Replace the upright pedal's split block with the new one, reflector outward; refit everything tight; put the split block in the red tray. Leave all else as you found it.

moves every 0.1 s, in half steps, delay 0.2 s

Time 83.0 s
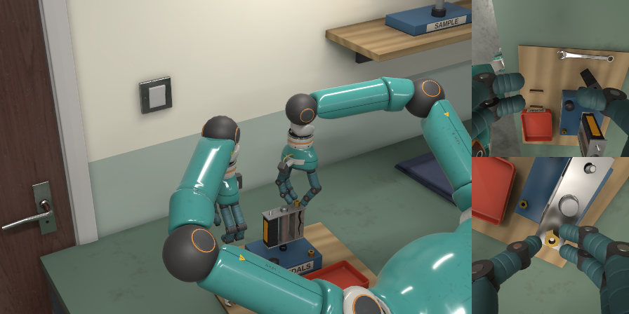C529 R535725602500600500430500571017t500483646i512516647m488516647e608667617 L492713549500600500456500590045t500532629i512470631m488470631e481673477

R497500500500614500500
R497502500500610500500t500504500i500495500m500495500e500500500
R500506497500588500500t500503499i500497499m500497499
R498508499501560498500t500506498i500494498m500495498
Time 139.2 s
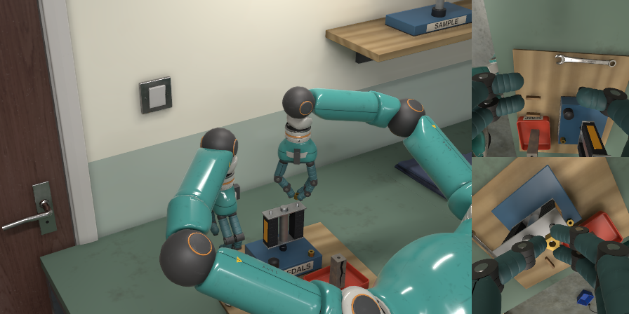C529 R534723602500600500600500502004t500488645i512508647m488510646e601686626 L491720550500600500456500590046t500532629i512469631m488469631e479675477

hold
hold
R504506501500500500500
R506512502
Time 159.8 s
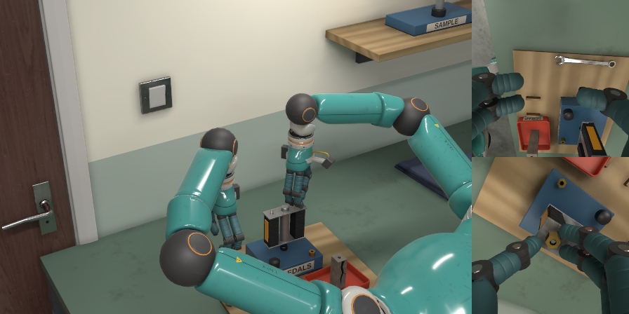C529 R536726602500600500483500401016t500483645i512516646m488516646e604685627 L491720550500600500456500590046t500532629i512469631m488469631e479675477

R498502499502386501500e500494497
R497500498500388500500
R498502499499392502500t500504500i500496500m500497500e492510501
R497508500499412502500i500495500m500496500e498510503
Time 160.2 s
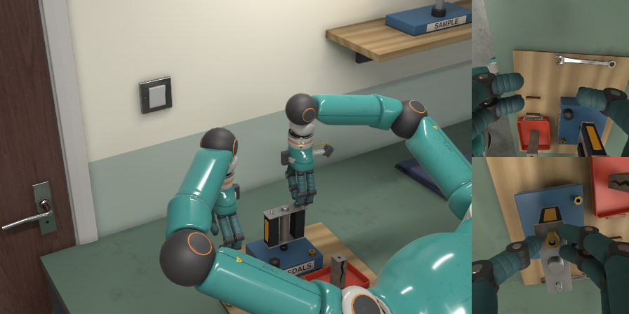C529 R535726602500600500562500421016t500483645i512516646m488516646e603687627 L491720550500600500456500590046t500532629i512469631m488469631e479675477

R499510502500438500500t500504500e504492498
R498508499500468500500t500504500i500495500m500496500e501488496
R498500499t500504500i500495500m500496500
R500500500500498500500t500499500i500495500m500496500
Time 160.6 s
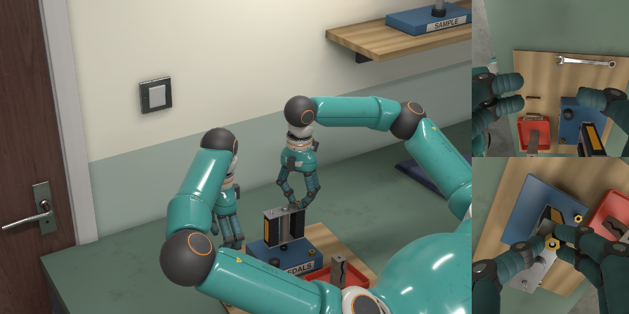C529 R535727602500600500587500450007t500487645i512511647m488512646e603687627 L491720550500600500456500590046t500532629i512469631m488469631e479675477

Rt500499500i500500499m500496500
Ri500501500m500495500
Rm500495500
Ri500499500m500497500
Rt500506498i500496498m500496498
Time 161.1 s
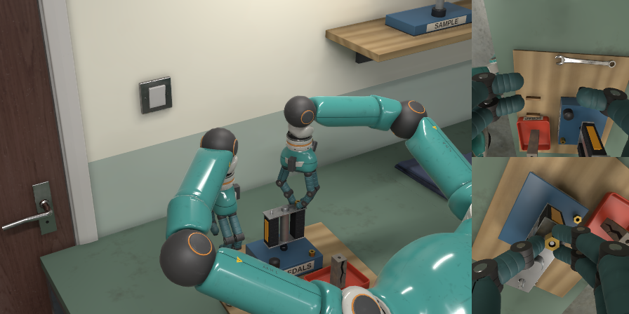C529 R535727602500600500587500451006t500486646i512510647m488508647e603687627 L491720550500600500456500590046t500532629i512469631m488469631e479675477

Rt500511496i500492497m500492496
R499500502500504500500t500514493i500489495m500489494
R499500502500520500500t500511495i500492497m500491496
R502500501500542500500t500508497i500493498m500492497
R503500502500574500500
R503500502501604498500t500508497e509480495
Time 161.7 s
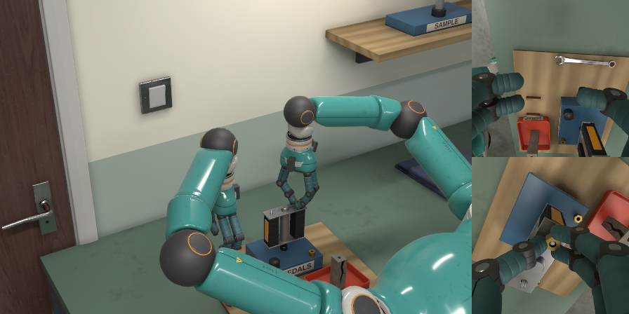C529 R535727602500600500579500438002t500489645i512508646m488508646e603686627 L491720550500600500456500590046t500532629i512469631m488469631e479675477

R503500502501618498500t500509496m500491496
R503500502501620498500t500511495i500492496e511476493
R504500501500620500500t500512495i500491496m500490496
R504500501500620500500t500513494m500489495e512474492
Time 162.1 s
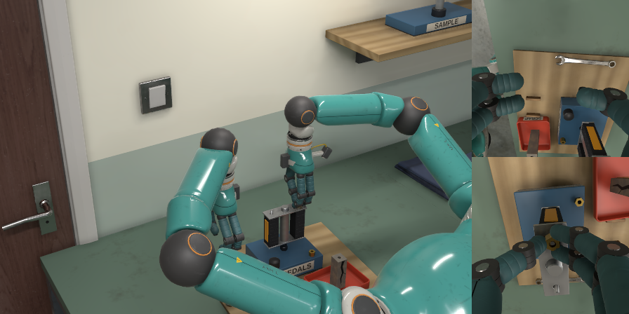C529 R535727602500600500510500400002t500489645i512508646m488508647e605682626 L491720550500600500456500590046t500532629i512469631m488469631e479675477

R504500501498620499500i500491496
R504500498500620497500
R504500498500620497500e507476488
R504500498501618498500
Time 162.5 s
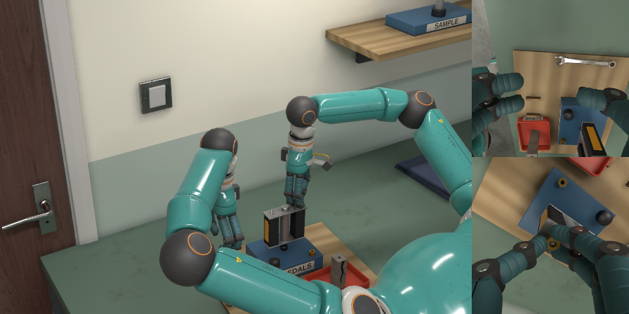C529 R536727602500600500437500422002t500489645i512508646m488508647e607678624 L491720550500600500456500590046t500532629i512469631m488469631e479675477

R502500497501620498500e508474486
R502500497500620500500
R501500496498620499500e505474484
R501500496498620499500
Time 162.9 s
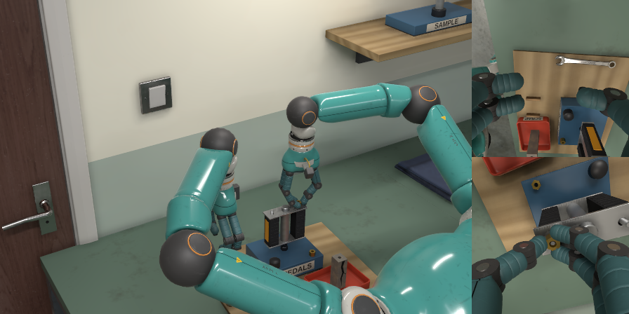C529 R536727602500600500400500509002t500489645i512508646m488508646e608672621 L491720550500600500456500590046t500532629i512469631m488469631e479675477

R499500494500620497500e502472478
R498500496501620498500t500511495i500492496m500491496
R498500496501620498500t500512495i500491496m500490496e500472477
R497502498500620500500t500513494i500490496
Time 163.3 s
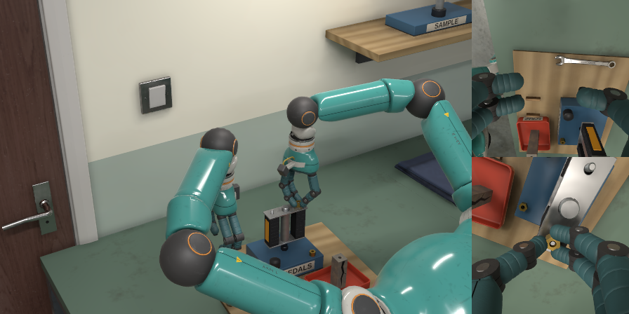C529 R536727601500600500443500582002t500489645i512508646m488508646e609667617 L491720550500600500456500590046t500532629i512469631m488469631e479675477

R497502498500618500500
R497500498498612499500m500489495e497492490
R496500499498594499500e496508505
R496500499500570500500e495520516
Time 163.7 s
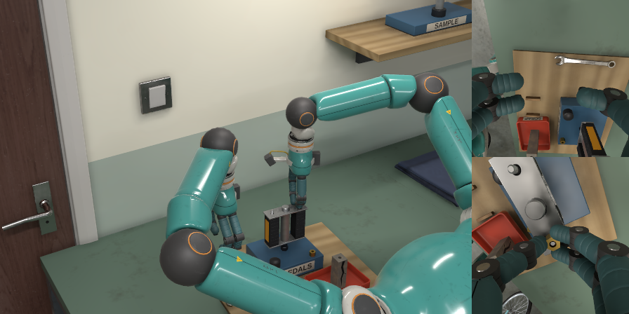C529 R536727601500600500526500597002t500489645i512508646m488508646e609663613 L491720550500600500456500590046t500532629i512469631m488469631e479675477

R498500499500540500500
R498500499500514500500
Rt500511495i500492496m500490496
Rt500512495i500491496
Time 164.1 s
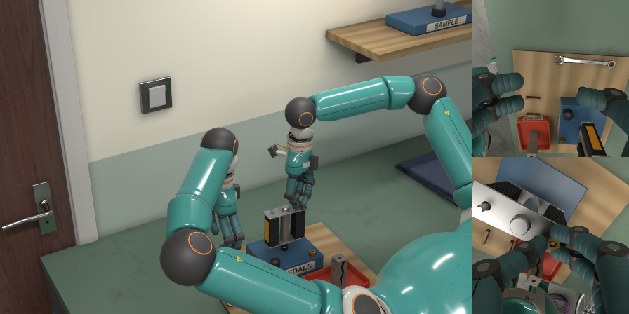C529 R535727601500600500556500583001t500489645i512508646m488508646e608665615 L491720550500600500456500590046t500532629i512469631m488469631e479675477

R498500499500502500500t500512494m500489495
R498500499500510500500t500511495i500491496m500490496
R500500500500522500500t500512495
R500500500500542500500t500510495
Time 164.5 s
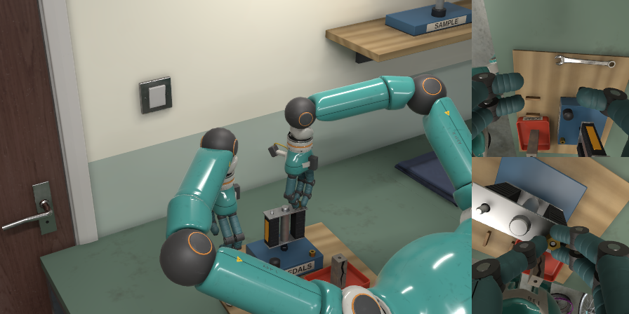C529 R535727601500600500558500581002t500489645i512508646m488508646e608665615 L491720550500600500456500590046t500532629i512469631m488469631e479675477

R499500502500558500500t500509496i500493497m500491497
R497500500500554500500m500492497
R499500502500542500500t500509496
R500502500500524500500m500491496
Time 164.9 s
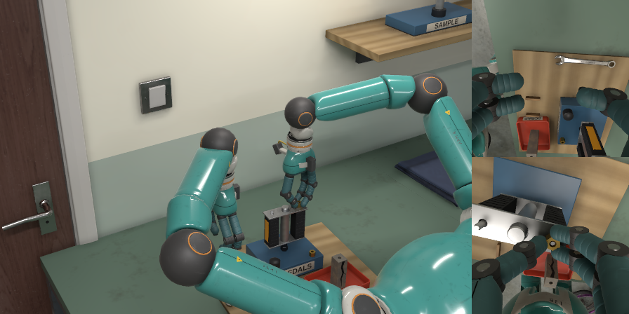C529 R535727601500600500580500559002t500489645i512508646m488508647e608663614 L491720550500600500456500590046t500532629i512469631m488469631e479675477

Rm500492496
hold
Rt500510495m500491496
Rt500509496m500492497
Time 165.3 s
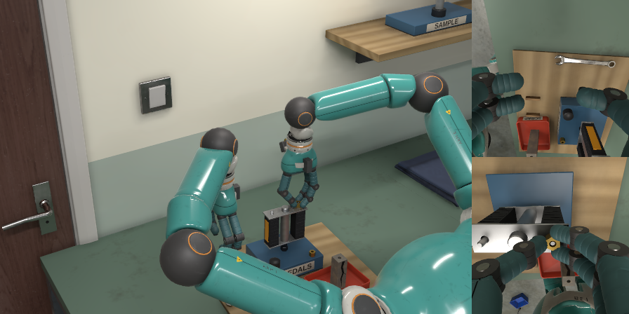C529 R535727601500600500588500547002t500489645i512508646m488508646e608663613 L491720550500600500456500590046t500532629i512469631m488469631e479675477

R500500500t500503499i500497499m500497499
R500498500t500499500i500501500m500501500
R500494500500486500500t500498500i500502500m500502500
R500490500500468500500t500497500i500503500m500503500
R501490498500436500500t500496500i500504500m500504500
R503494500499408502500t500496500i500506500m500507500e500516516
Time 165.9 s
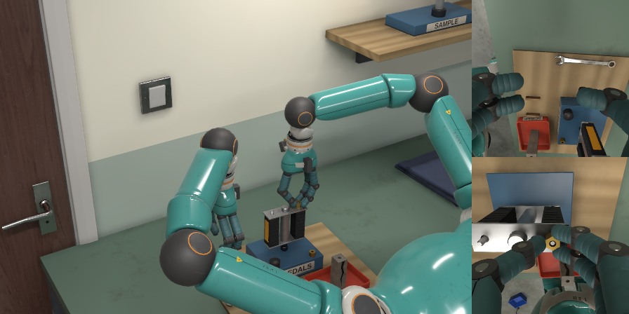C529 R535727601500600500585500553006t500487645i512510647m488510647e608663614 L491720550500600500456500590046t500532629i512469631m488469631e479675477

R503500500499394502500i500505500
R503502500500392500500t500503500i500498500m500498500
R501508498500412500500t500503499i500496499m500496499e497520513
R501510498499438502500t500502500i500498500m500497500
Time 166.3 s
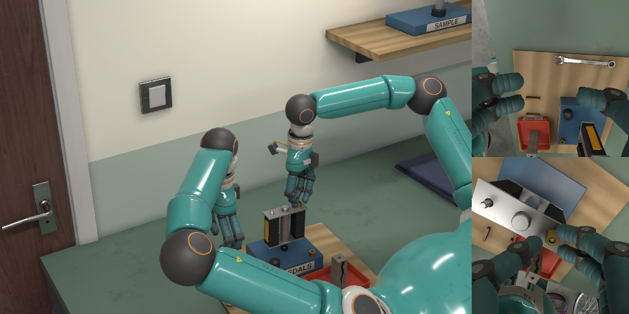C529 R536726601500600500534500594016t500483645i512515647m488516647e608668618 L491720550500600500456500590046t500532629i512469631m488469631e479675477

R501508498500466500500t500504500i500495500m500495500
Ri500499500m500495500
R498502499500498500500t500504500i500501500m500495500
Rt500499500m500494500
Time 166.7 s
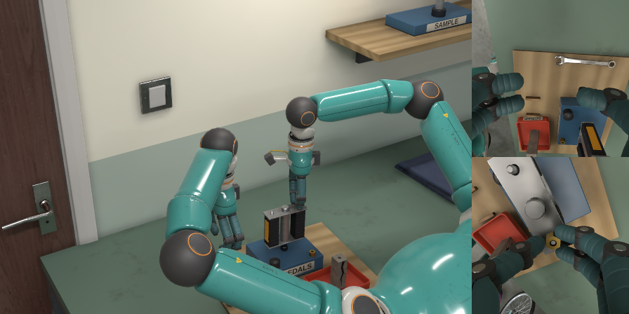C529 R536727601500600500495500600007t500488645i512512647m488511647e608670619 L491720550500600500456500590046t500532629i512469631m488469631e479675477

Rt500501500i500499500m500497500
Rt500505498i500495499m500495498
Rt500511496i500491497m500492496
R501504498500502500500t500514493i500489495m500489494
R500502500500516500500t500513494i500491496
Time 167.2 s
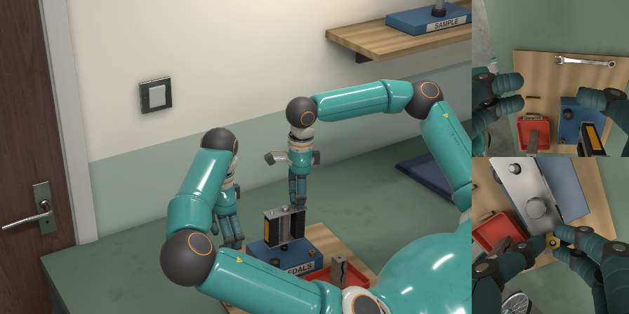C529 R536727601500600500494500600004t500489645i512510646m488509647e608670619 L491720550500600500456500590046t500532629i512469631m488469631e479675477

R498502499500534500500t500513494i500490496
R497500500500560500500t500509496i500494498m500493497
R497500500500582500500m500492497e501480486
R497500500500580500500t500510496i500493498m500490497
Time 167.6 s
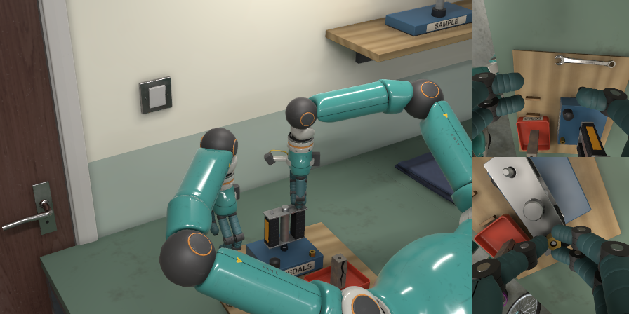C529 R536727601500600500519500598002t500490645i512509645m488509646e608669618 L491720550500600500456500590046t500532629i512469631m488469631e479675477

R499500502500562500500t500512495m500489496
R499502502500534500500i500492497m500487495
R500502500500512500500t500513494
hold
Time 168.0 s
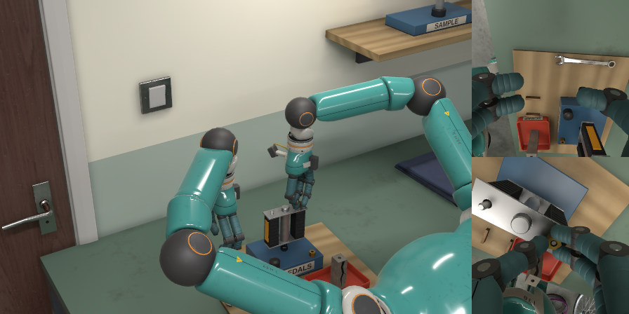C529 R535727601500600500559500580002t500490645i512508646m488509647e608666616 L491720550500600500456500590046t500532629i512469631m488469631e479675477

hold
R500502500500510500500
R499502502500524500500
R499502502498540499500
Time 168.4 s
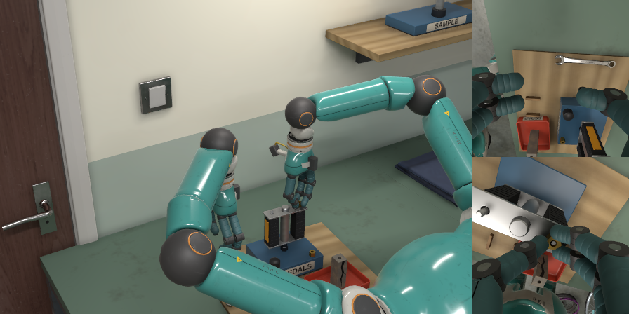C529 R535727601500600500562500578002t500490645i512508646m488509647e608666616 L491720550500600500456500590046t500532629i512469631m488469631e479675477

R499502502498552499500e500486487
R499502502500548500500
R499502502500536500500i500494497m500489495
R500502500500520500500
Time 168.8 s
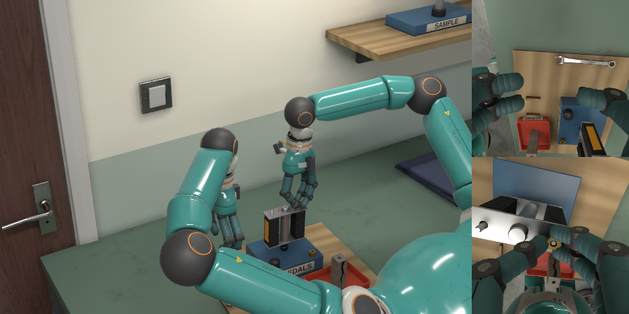C529 R535727601500600500584500555002t500490645i512508646m488510647e608663614 L491720550500600500456500590046t500532629i512469631m488469631e479675477

R500502500
hold
hold
Rt500507497i500498499m500493498
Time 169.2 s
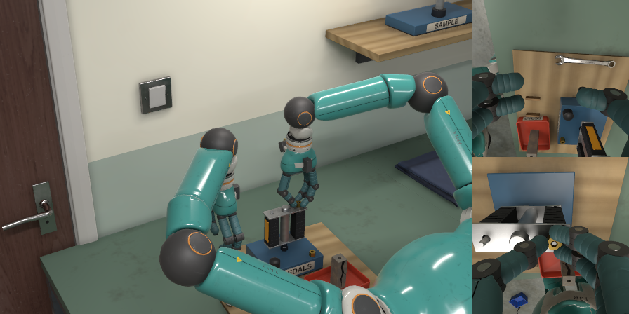C529 R535727601500600500588500548004t500488645i512507646m488511647e608663613 L491720550500600500456500590046t500532629i512469631m488469631e479675477

Rt500499500i500499500m500499500
Rt500498500i500502500m500502500
Rt500497500i500503500m500503500
Rt500497500i500505500m500504500
Rt500494500i500509501m500507500
Rt500493500i500511501m500507500
Rt500493500i500512501m500506500
Rt500493501i500507501m500505501
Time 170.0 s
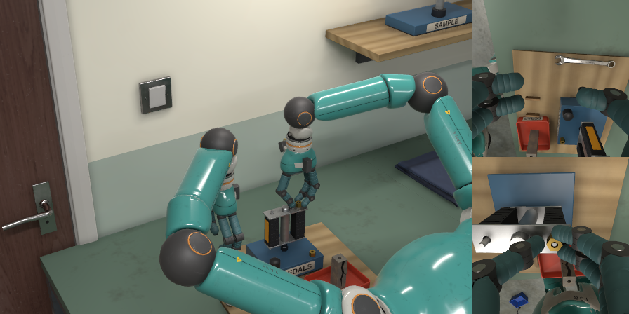C529 R535727601500600500588500547015t500484644i512515646m488517646e608663613 L491720550500600500456500590046t500532629i512469631m488469631e479675477

Rt500493501i500504501
R498490499500498500500t500493502
R498472499500494500500i500501501
R501466496500474500500t500498501m500499500
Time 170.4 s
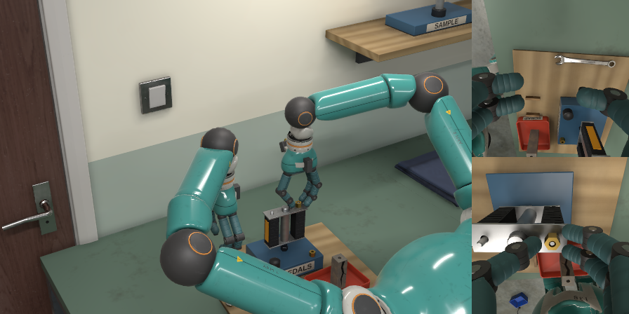C529 R535727601500600500588500548022t500481644i512520647m488520647e608663613 L491720550500600500456500590046t500532629i512469631m488469631e479675477

R506480492500440500500t500506498i500496498m500495498
R510494490500412500500t500513496i500492497m500491497
R510498490500396503500t500501500i500499500m500499500
R512496489500388503500t500502500i500497500m500497500
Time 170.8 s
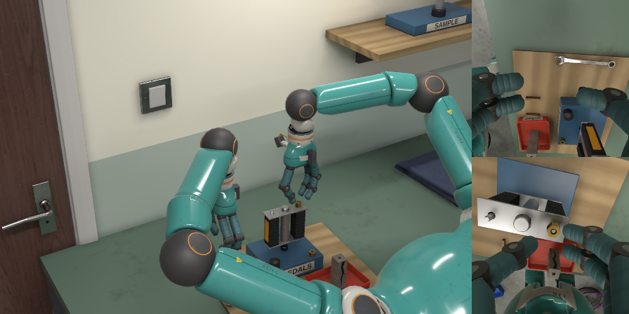C529 R536722599500600500555500583013t500485643i512516645m488515645e609664615 L491720550500600500456500590046t500532629i512469631m488469631e479675477

R513498487500386500500t500497502i500501501m500502501
R513498487500386500500t500502500i500499500m500499500
R512498489499384502500t500498501i500502501m500501501
R512498489499386502500t500504499i500497500m500497500e499520514
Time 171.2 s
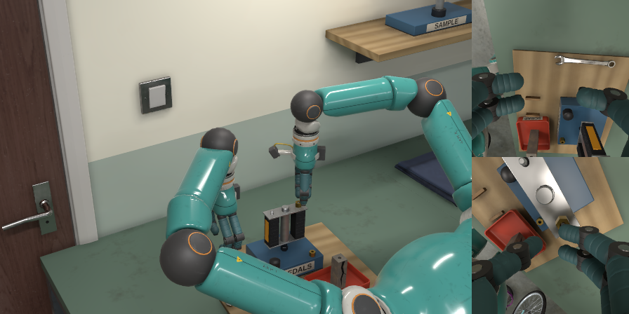C529 R539722597500600500474500597015t500484645i512516646m488515646e609670620 L491720550500600500456500590046t500532629i512469631m488469631e479675477

R513500487500386500500t500499501i500500501m500501501e502510507
R511498486500386500500e501508506
R513498487500386500500e498514509
R513498487500386500500m500501500e497520513
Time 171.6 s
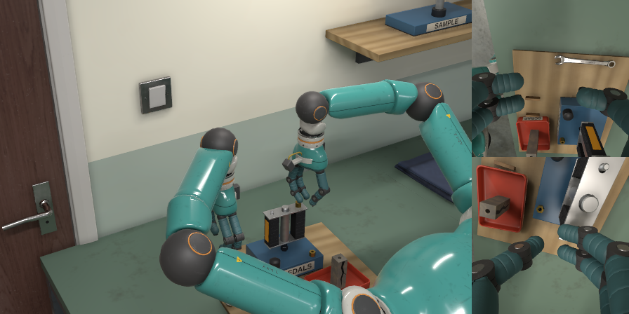C529 R541721594500600500411500546015t500484645i512516647m488516647e610673622 L491720550500600500456500590046t500532629i512469631m488469631e479675477

R513498487499386502500t500499500e496522512
R512514489500398500500e494526513
R508544493500420500500e498534519
R504578495500450500500
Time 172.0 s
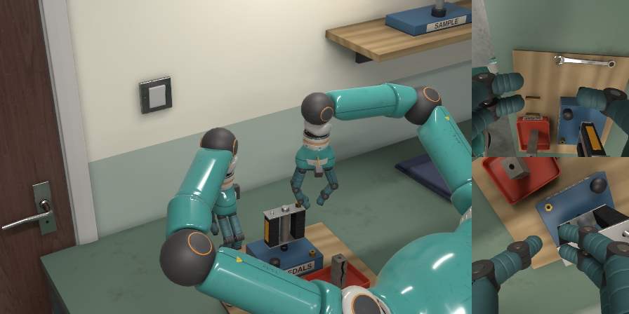C529 R544723592500600500405500470016t500483646i512516647m488516647e609678625 L491720550500600500456500590046t500532629i512469631m488469631e479675477

R501608498500478500500
R501610498
R501586498
R500554500
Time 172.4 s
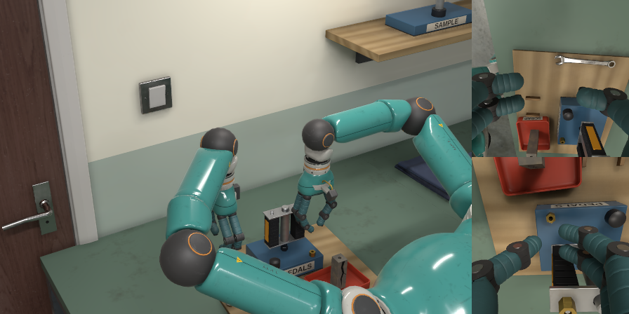C529 R544744591500600500411500455016t500483645i512516647m488516647e608688630 L491720550500600500456500590046t500532629i512469631m488469631e479675477

R500524500
R500506500
hold
hold
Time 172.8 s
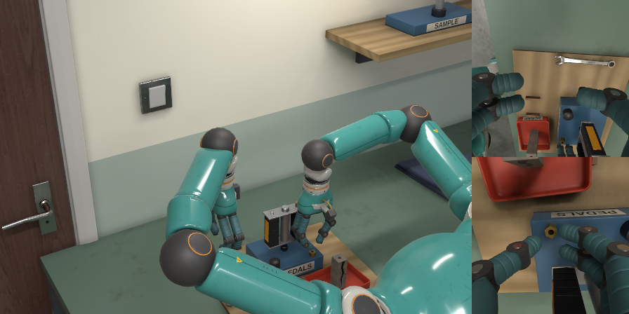C529 R544749591500600500411500455016t500483645i512516647m488516647e607692631 L491720550500600500456500590046t500532629i512469631m488469631e479675477

hold
R502516501498490499500
R504534501498480499500t500503500i500497500m500497500
R504538501500482500500t500503499i500497499m500497499
R502528501t500503500i500497500m500497500
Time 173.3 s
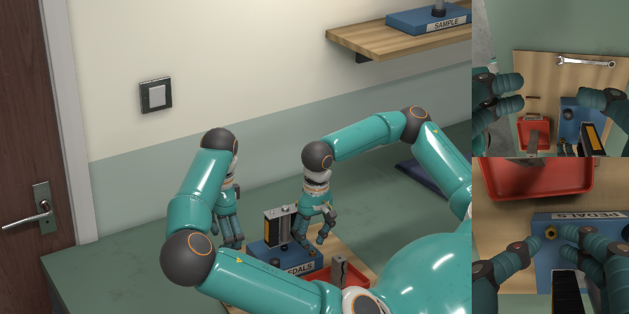C529 R545753591501600500414500449016t500483645i512516647m488516647e607694632 L491720550500600500456500590046t500532629i512469631m488469631e479675477

R500516500t500503499i500497499m500498499
Rt500499500i500501500m500501500
Rt500500501i500500501m500500501
Rt500503501i500496501m500497501
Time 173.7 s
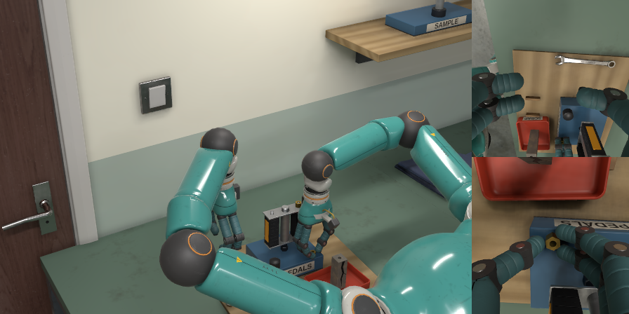C529 R545757591500600500416500446010t500486645i512513646m488513646e607696632 L491720550500600500456500590046t500532629i512469631m488469631e479675477

Ri500495500
Rt500506500i500493500m500494500
Rt500501499i500493499m500498499
Rt500504498i500497498m500497498
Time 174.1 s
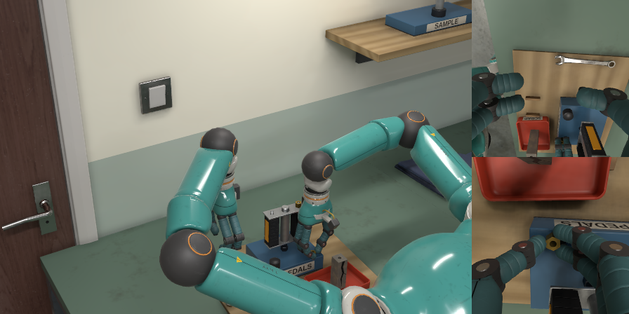C529 R545757591500600500416500446006t500488646i512510647m488512647e607696632 L491720550500600500456500590046t500532629i512469631m488469631e479675477

Rt500507496i500496497m500495497
Rt500507497i500499498m500496498
Rt500505498m500497499
hold
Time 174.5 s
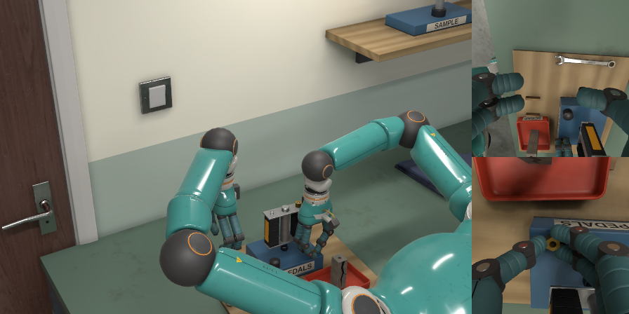C529 R545757591500600500416500446004t500489645i512509646m488511646e607696632 L491720550500600500456500590046t500532629i512469631m488469631e479675477

Rt500504499i500497499
Rm500496499
hold
hold
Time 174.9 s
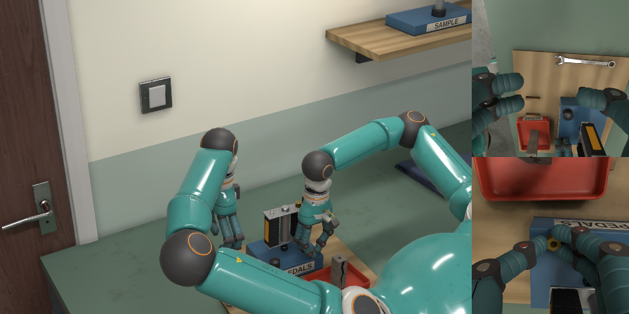C529 R545757591500600500416500446004t500489645i512509646m488511647e607696632 L491720550500600500456500590046t500532629i512469631m488469631e479675477

R500478500
R500452500m500495498
R500418500t500505498
R500392500500496500500
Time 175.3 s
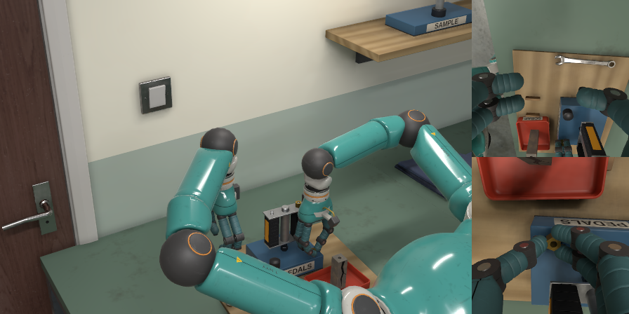C529 R545750591500600500416500446004t500489646i512509646m488511647e607694632 L491720550500600500456500590046t500532629i512469631m488469631e479675477

R497376500500490500500
R492382501500478500500e496446473
R482414501500446500500i500496499
R470450502500412500500
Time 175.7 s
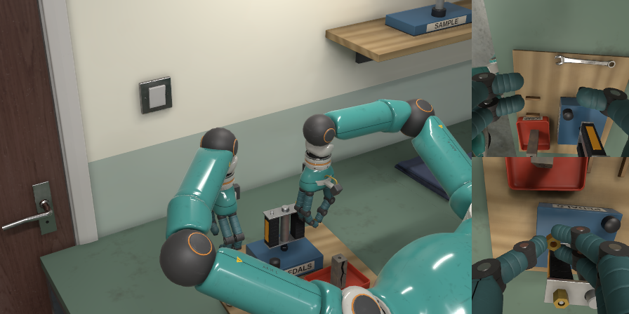C529 R544727592500600500420500440004t500489645i512509646m488511647e608684628 L491720550500600500456500590046t500532629i512469631m488469631e479675477

R462480503500394500500t500506498
R461496504499388502500e460520489
R461502504499384502500e463520488
R462500503500384503500e464518487
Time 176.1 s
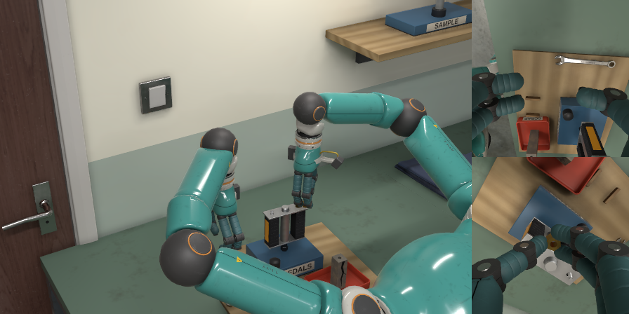C529 R537721592501600499480499402004t500489646i512509647m488511647e600686625 L491720550500600500456500590046t500532629i512469631m488469631e479675477

R460500502500384503500e464516484
R460502502500384503500e468510482
R462502503500386503500e475496480
R463500501500388503500e476492478
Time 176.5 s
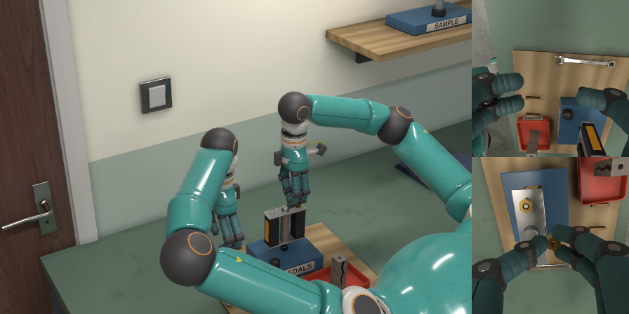C529 R528721593500600499568499427004t500489646i512509647m488511647e592689621 L491720550500600500456500590046t500532629i512469631m488469631e479675477

R463498501500388503500e483480476
R463502501500392503500e480478474
R472508503500416503500e485490483
R482518501500444500500
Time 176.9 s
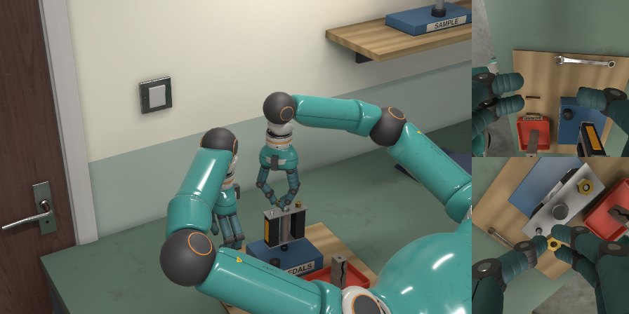C529 R520721593500600500600500496004t500489646i512509647m488511647e588685616 L491720550500600500456500590046t500532629i512469631m488469631e479675477

R492514501500472500500
hold
hold
R502500501
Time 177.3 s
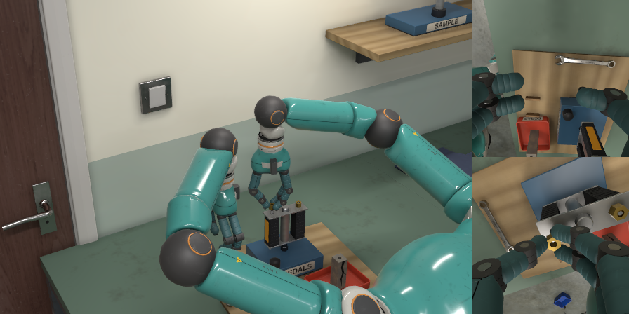C529 R518723594501600500599499515004t500489646i512509647m488511647e586687615 L491720550500600500456500590046t500532629i512469631m488469631e479675477

hold
hold
R500508500
R500516500502500501500
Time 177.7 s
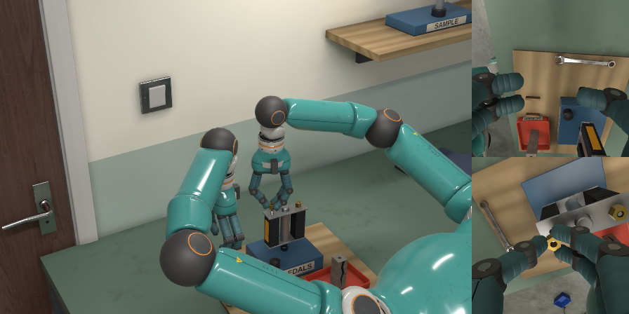C529 R518723594500600500599500514004t500489646i512509647m488511647e586687615 L491720550500600500456500590046t500532629i512469631m488469631e479675477

R502518501
R500516500
hold
hold
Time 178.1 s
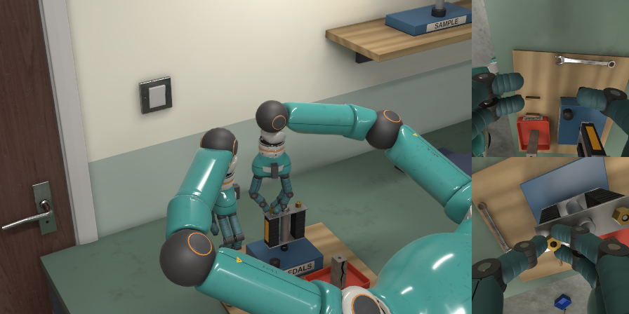C529 R518727594500600500599500514003t500489646i512508646m488511647e586689617 L491720550500600500456500590046t500532629i512469631m488469631e479675477

hold
R502502501498520499500t500507497i500496498m500494498
R500502503498544499500t500508496i500494497m500493497
R500502503500578500500e506488499
R502502504501606498500i500495498
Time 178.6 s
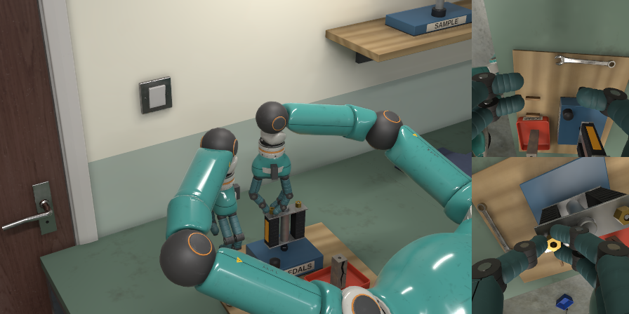C529 R518727594500600500600500500003t500490645i512508646m488511647e586688617 L491720550500600500456500590046t500532629i512469631m488469631e479675477

R502502504500620497500
R502502504498622499500e508484499
R503502502500622500500
R503502502501622498500e512480497
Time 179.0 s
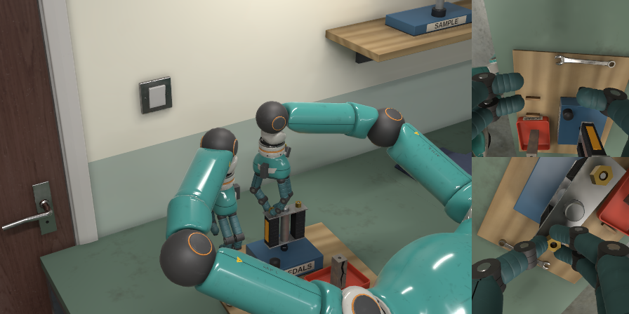C529 R519727594500600500568500426002t500490645i512508646m488511646e588685616 L491720550500600500456500590046t500532629i512469631m488469631e479675477

R503502502500622497500
R503502500500622497500e509480495
R503502500501622498500
R503502500501622498500e509478492
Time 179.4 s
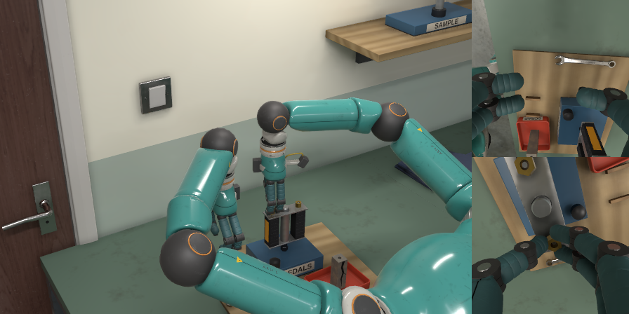C529 R520727594500600500485500401002t500490645i512508646m488511646e590681616 L491720550500600500456500590046t500532629i512469631m488469631e479675477

R503502500500624500500
R501502498500622500500e507478491
R501502498500622497500
R501502498500622497500e506476487
